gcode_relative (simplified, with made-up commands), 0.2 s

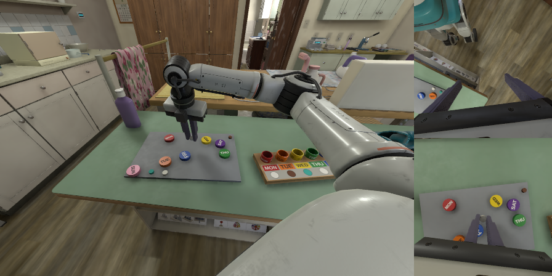R 536 -214 1014, 14 -15 -98, -75 -66 -1, 19. L 380 269 1183, 0 0 -100, 0 100 0, 128. Head -32 40. Camera 142 -44 1363, 65 -40 -64, -52 -85 0

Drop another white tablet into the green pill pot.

T1 G91 G1 X-29.9 Y-38.2 Z2.8 A0.0 B0.1 C-3.5 S18.0
T2 G91 G1 X0.0 Y0.1 Z0.0
